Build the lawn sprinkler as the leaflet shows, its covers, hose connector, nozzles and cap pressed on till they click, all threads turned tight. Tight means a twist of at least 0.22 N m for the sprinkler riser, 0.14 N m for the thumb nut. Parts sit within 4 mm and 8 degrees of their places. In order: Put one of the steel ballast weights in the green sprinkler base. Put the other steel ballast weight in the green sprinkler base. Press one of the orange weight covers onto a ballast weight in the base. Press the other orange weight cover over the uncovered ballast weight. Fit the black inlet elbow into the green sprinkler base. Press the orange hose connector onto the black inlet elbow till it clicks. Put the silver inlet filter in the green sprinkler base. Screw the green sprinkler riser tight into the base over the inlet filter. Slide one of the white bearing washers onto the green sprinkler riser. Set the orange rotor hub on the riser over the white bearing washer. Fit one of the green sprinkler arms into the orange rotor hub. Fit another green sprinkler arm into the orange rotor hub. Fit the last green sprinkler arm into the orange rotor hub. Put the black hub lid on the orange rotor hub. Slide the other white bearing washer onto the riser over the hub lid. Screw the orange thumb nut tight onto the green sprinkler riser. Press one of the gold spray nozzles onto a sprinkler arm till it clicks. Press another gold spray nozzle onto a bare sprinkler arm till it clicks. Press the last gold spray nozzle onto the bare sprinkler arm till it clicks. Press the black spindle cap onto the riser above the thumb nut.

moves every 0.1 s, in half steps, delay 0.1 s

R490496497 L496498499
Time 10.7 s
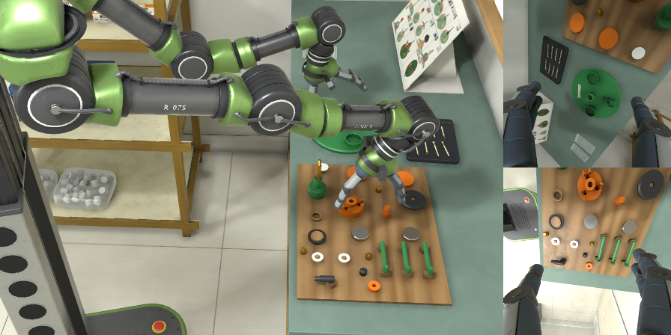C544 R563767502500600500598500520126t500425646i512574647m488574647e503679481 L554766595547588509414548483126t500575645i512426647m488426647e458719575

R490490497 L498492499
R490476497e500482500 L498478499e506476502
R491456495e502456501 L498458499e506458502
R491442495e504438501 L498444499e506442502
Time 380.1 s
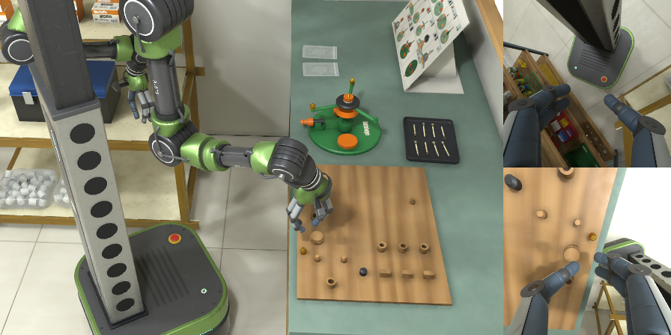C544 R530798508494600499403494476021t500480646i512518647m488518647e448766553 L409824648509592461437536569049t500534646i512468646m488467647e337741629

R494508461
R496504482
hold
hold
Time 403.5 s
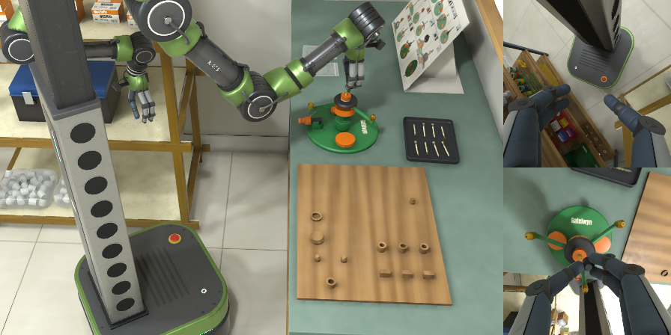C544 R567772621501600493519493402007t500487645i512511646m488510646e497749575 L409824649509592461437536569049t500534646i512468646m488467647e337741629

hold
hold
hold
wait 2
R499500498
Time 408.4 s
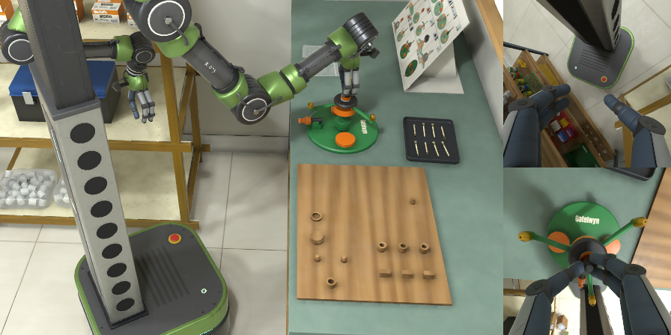C544 R565780624503600493519493402007t500488644i512512646m488511647e493751575 L409824649509592461437536569049t500534646i512468646m488467647e337741629

R499488498t500498500i500502500m500502499
R499480498t500498500
hold
R499488498t500498501i500501500m500501501
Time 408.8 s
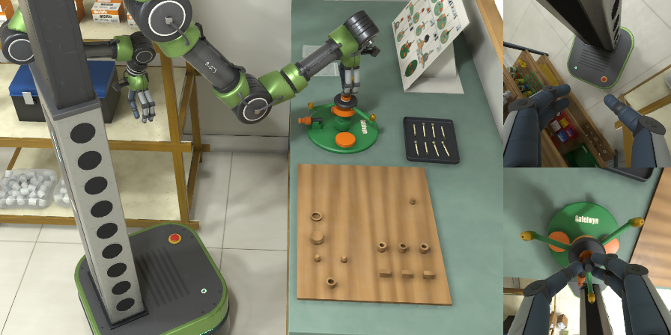C544 R565779623502600493519493402012t500485644i512514646m488513646e494751575 L409824649509592461437536569049t500534646i512468646m488467647e337741629

R498496499t500502500i500498499m500499500
R498500499t500506498i500495498m500495498
Rt500509496i500492497m500493497
Rt500508497i500493498
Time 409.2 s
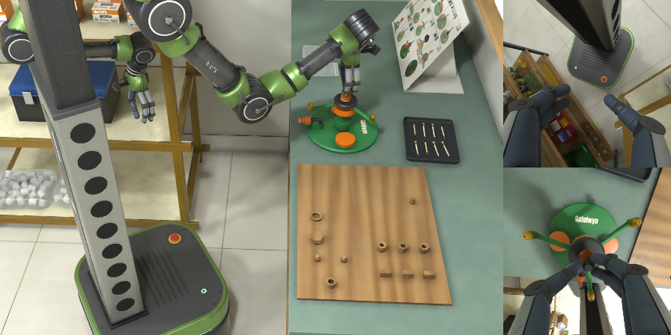C544 R565778623502600493519493402009t500486644i512513646m488512645e494751575 L409824649509592461437536569049t500534646i512468646m488467647e337741629

R498506499i500493498
R499510498
R499516498
R499516498
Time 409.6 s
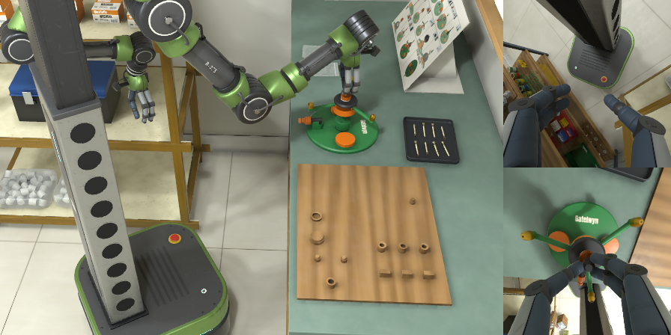C544 R565779623502600493519493402008t500487644i512513646m488511645e494751575 L409824649509592461437536569049t500534646i512468646m488467647e337741629

R498516499
R501514498
hold
hold
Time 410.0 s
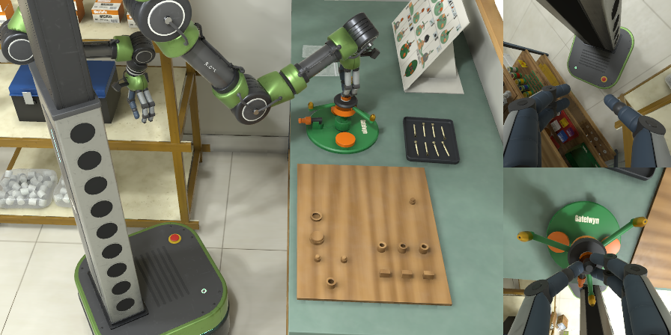C544 R565781623502600493519493402008t500487644i512513646m488511645e493751575 L408824649509592461437536569049t500534646i512468646m488467647e337741629

R501504498
R501498498
hold
hold
hold
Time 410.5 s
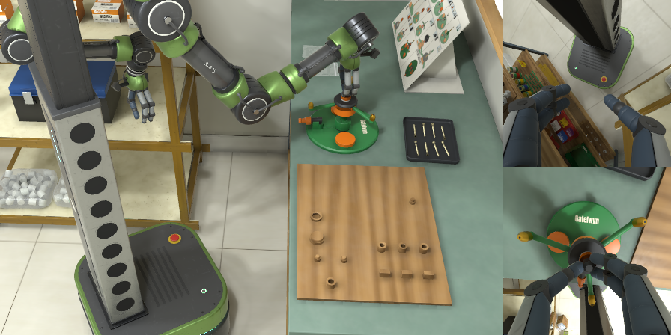C544 R565781623502600493519493402008t500487644i512513646m488511645e493751575 L409824649509592461437536569049t500534646i512468646m488467647e337741629

hold
hold
hold
hold
Rt500505498m500496499
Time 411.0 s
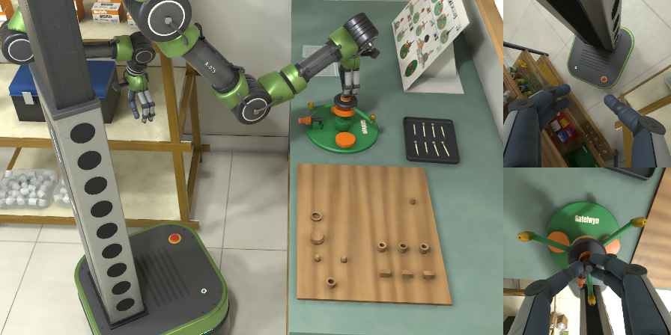C544 R565781623502600493519493402008t500487644i512513646m488511645e493751575 L409824649509592461437536569049t500534646i512468646m488467647e337741629

Rt500502499i500497499m500498499
Rt500499500i500501500m500501500
R498500499t500498500i500502500m500502500
Rt500497500i500503500m500503500
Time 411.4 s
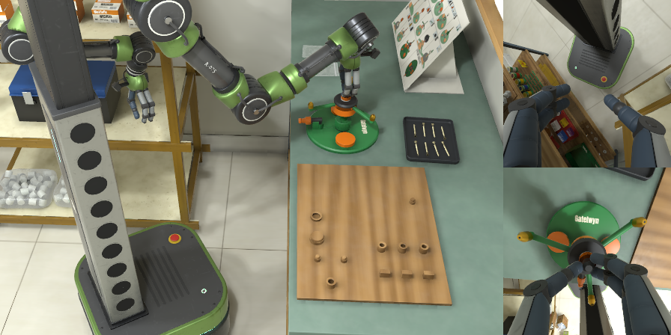C544 R565781623502600493519493402010t500486644i512513646m488512645e493751575 L409824649509592461437536569049t500534646i512468646m488467647e337741629

Rt500496500i500504500m500504500
Ri500504500m500504500
Rt500499500
Rt500498501i500503501m500504501
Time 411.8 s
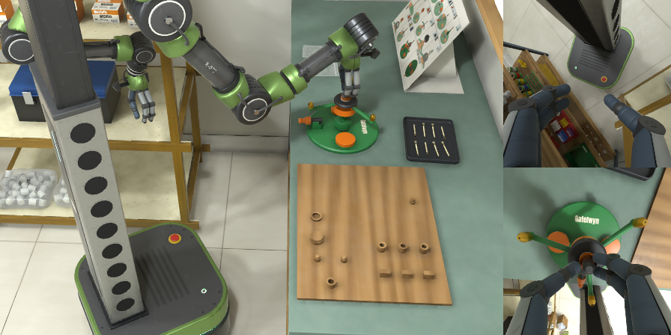C544 R565781623502600493519493402018t500482644i512518646m488516645e493751575 L409824649509592461437536569049t500534646i512468646m488467647e337741629

Rt500498501
Rt500497501i500502500m500503501
Ri500502500
Rm500502500
hold
Rm500501500
R499494498
R499484498
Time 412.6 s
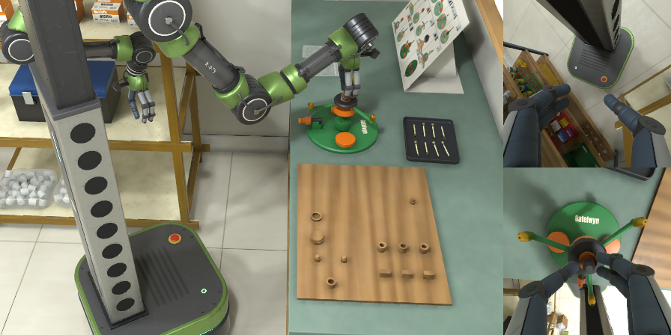C544 R565781623502600493519493402025t500479645i512521646m488521646e493751575 L409824649509592461437536569049t500534646i512468646m488467647e337741629

R499470498
R498458499
R498456499
R498468499
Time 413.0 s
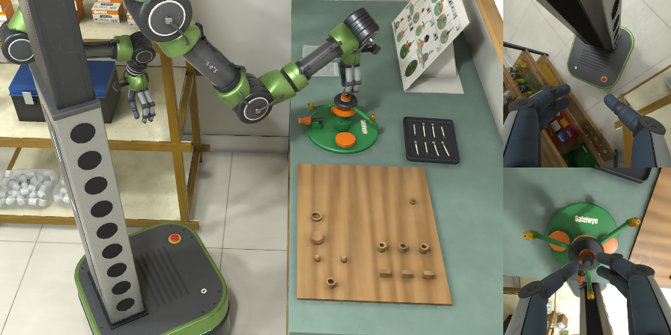C544 R565776623502600493519493402025t500479645i512521646m488521646e494751575 L409824649509592461437536569049t500534646i512468646m488467647e337741629

hold
hold
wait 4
R498502499504500501500t500504500i500496500m500496500
R500506500508500502500
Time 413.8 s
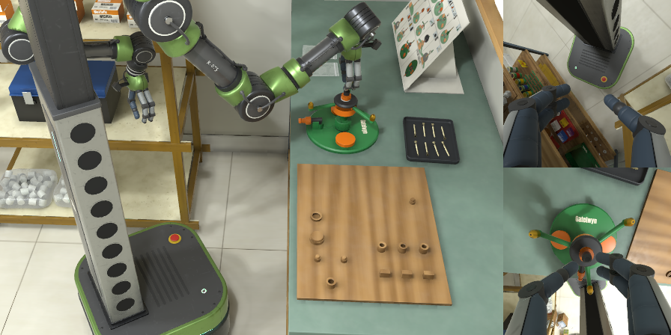C544 R565773623502600493519493402025t500479645i512521646m488521646e495750576 L409824649509592461437536569049t500534646i512468646m488467647e337741629

R500510500510500503500t500504500i500495500m500496500
R500510500512500503500t500504500i500495500m500496500
R500508500t500504500i500496500m500496500
Rt500504500i500495500m500496500
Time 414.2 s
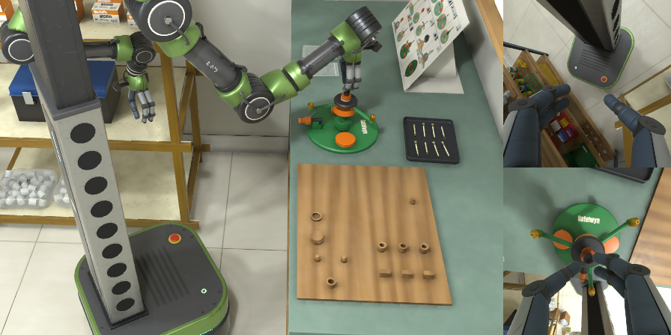C544 R565775624501600498519498402016t500483645i512516646m488516646e495750575 L409824649509592461437536569049t500534646i512468646m488467647e337741629

R498500499t500504500i500495500m500496500
Rt500504500i500495500m500496500
Rt500504500i500495500m500496500
Rt500504500i500495500m500496500
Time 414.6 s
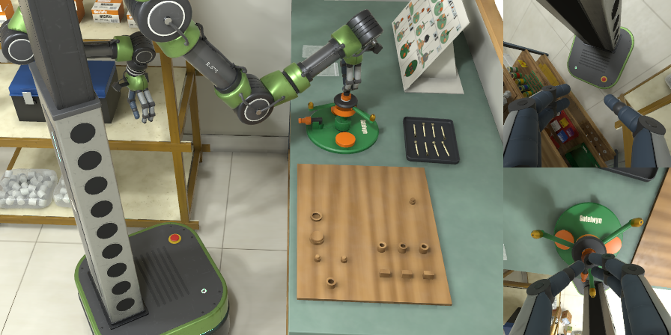C544 R565775624500600500519500402006t500488645i512510647m488512646e495750574 L409824649509592461437536569049t500534646i512468646m488467647e337741629

Rt500504500i500495500m500496500
Rt500504500m500496500
R499502498t500499500i500499500m500499500
R499508498t500507497i500494497m500494498
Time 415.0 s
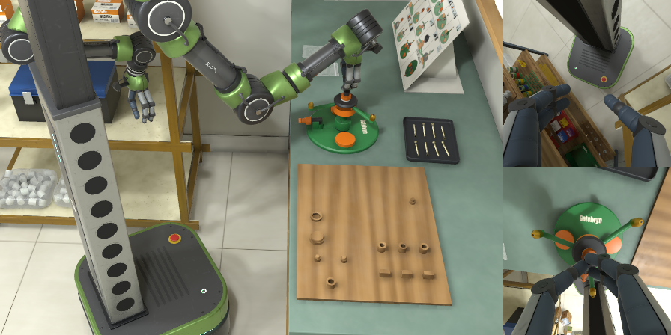C544 R565775624500600500519500402000t500493645i512505647m488507646e495751574 L409824649509592461437536569049t500534646i512468646m488467647e337741629

R501512498t500517491i500486493m500487494
R501516498t500526484i500479488m500480489
R498516499t500519488i500483491m500485492
R499518498t500512493i500489494m500491495
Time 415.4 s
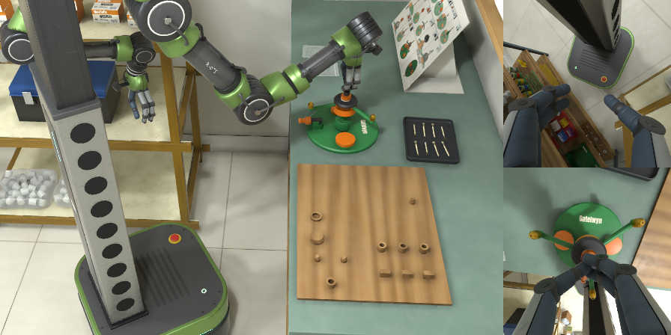C544 R565777624500600500519500402000t500498643i512502645m488502645e494751574 L409824649509592461437536569049t500534646i512468646m488467647e337741629

R499522498t500508497i500492497m500494498
R499524496t500504499i500495498m500498499
R500524494t500500501i500498500m500501501
Ri500499499
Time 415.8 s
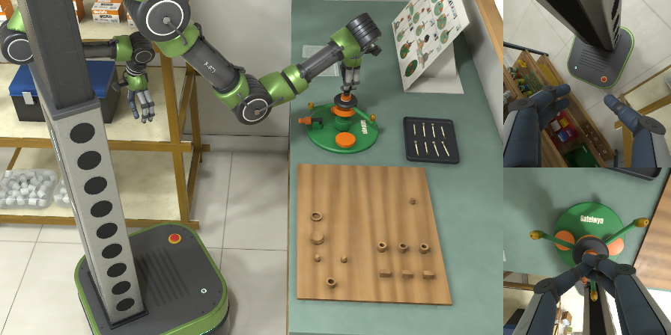C544 R565778624501600500519500402000t500497643i512501645m488501644e494751574 L408824649510592461438536569049t500534646i512468646m488467647e337741629

Ri500499500
hold
R502520494 L502498499
hold
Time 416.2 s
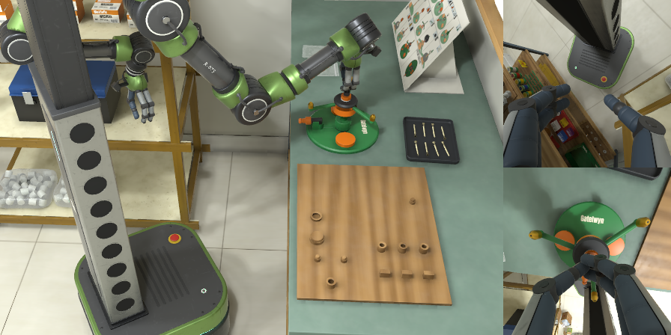C544 R565778624501600500520500402000t500495644i512500644m488500643e494751574 L408824649510592461438536569049t500534646i512468646m488467647e337741629

hold
R502524492
R502528492
R502532492
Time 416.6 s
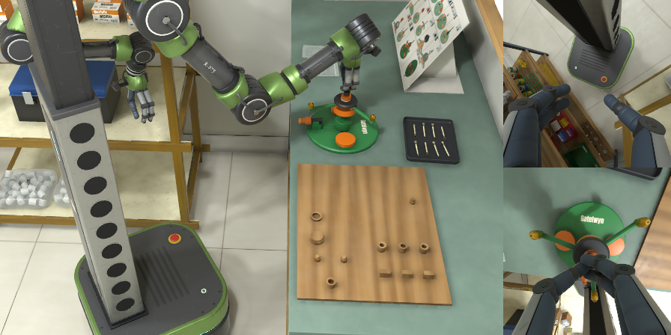C544 R565778624501600500519500402000t500495644i512500644m488500643e494751574 L408824649510592461438536569049t500534646i512468646m488467647e337741629

R502534492
hold
hold
R502532492
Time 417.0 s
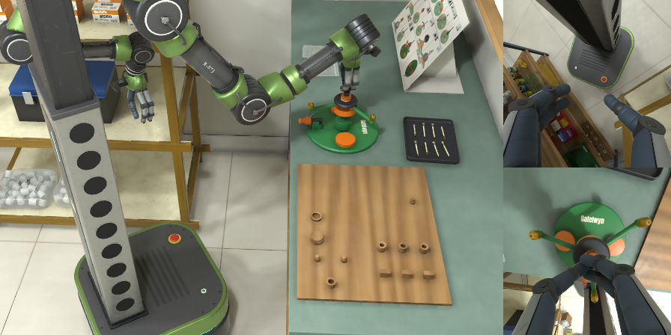C544 R565779624502600500520500402000t500494644i512499644m488499643e494751574 L408824649510592461438536569049t500534646i512468646m488467647e337741629

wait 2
R502514492
R500494492
R500474494
R500460494
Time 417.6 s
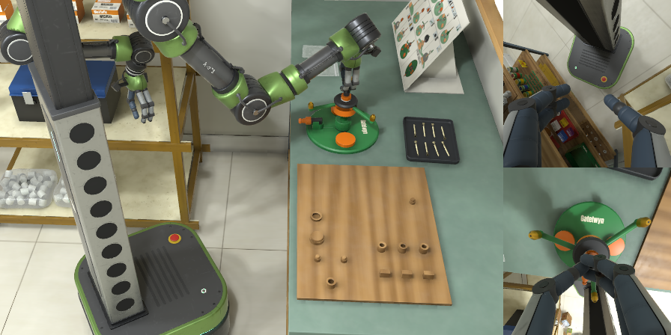C544 R565778624501600500519500402000t500495644i512500645m488500644e494751574 L408824649510592461438536569049t500534646i512468646m488467647e337741629

R499460498t500504499i500498499m500499500
Rt500504498i500497498m500498499
Rt500505498i500496498m500497499
R498496499t500506497i500495497m500496498
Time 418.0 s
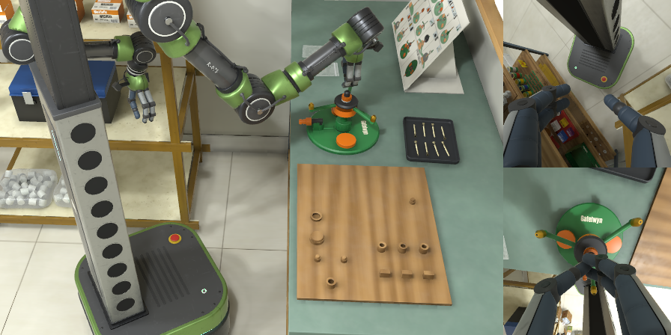C544 R565773623500600500519500402000t500497644i512502646m488503645e495750574 L409824649509592461437536569049t500534646i512468646m488467647e337741629

Rt500506497i500494497m500495498
Rt500507497
Rt500505498i500496498m500496499
R498494499t500501500i500499500m500500499
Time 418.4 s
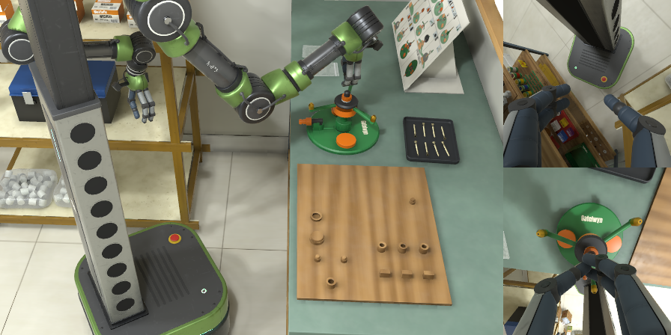C544 R565773624500600500519500402000t500497644i512502646m488503645e495750574 L409824649509592461437536569049t500534646i512468646m488467647e337741629

R506478500t500490502i500509502m500510502
R516456500t500472503i500527503m500527503
R529436501t500467502i500532502m500536502
R534426503t500468499i500533499m500531499
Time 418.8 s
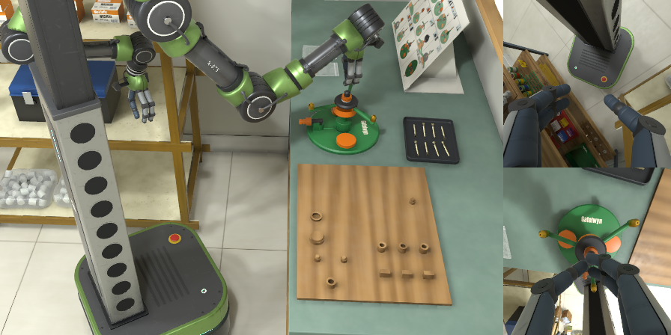C544 R566770624500600500519500402008t500487646i512511648m488513647e497749575 L409824649509592461437536569049t500534646i512468646m488467647e337741629

R531432502i500521498m500518498
R523446500t500490499
R513466499t500497500i500504499
hold
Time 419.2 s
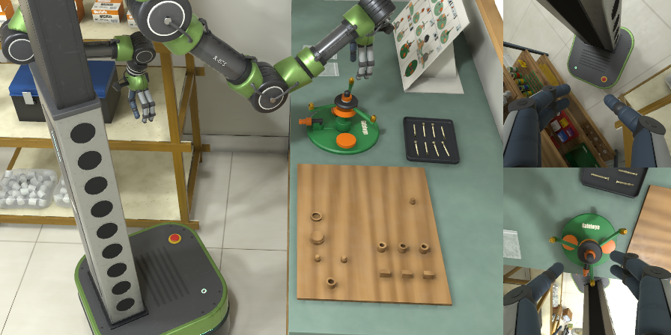C544 R572759624500600500519500402069t500456645i512542647m488542647e504743577 L409824649509592461437536569049t500534646i512468646m488467647e337741629

hold
hold
hold
hold
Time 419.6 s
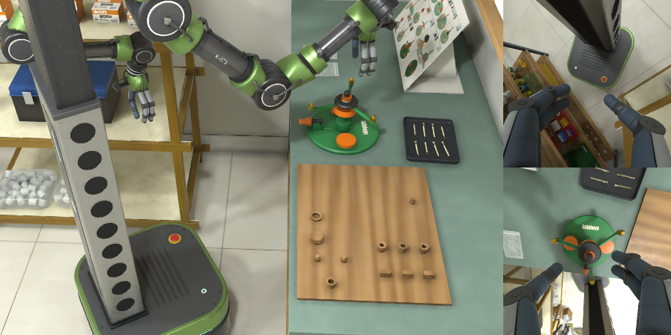C544 R573757624500600500519500402071t500455646i512543647m488543647e505742578 L409824649509592461437536569049t500534646i512468646m488467647e337741629

hold
hold
hold
hold
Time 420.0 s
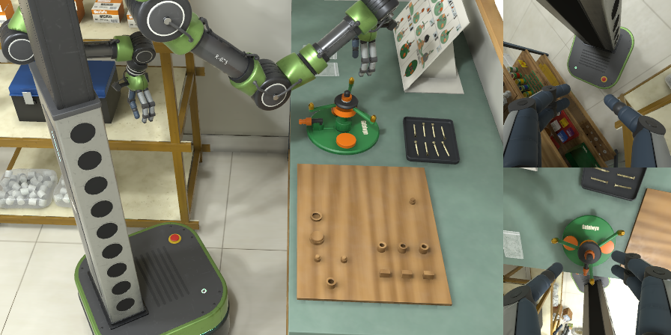C544 R573757624500600500519500402071t500455646i512543647m488543647e505742578 L409824649509592461437536569049t500534646i512468646m488467647e337741629

hold
hold
hold
hold
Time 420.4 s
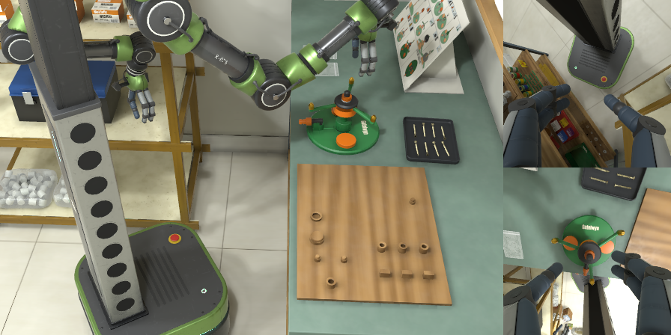C544 R573757624500600500519500402071t500455646i512543647m488543647e505742578 L409824649509592461437536569049t500534646i512468646m488467647e337741629

done
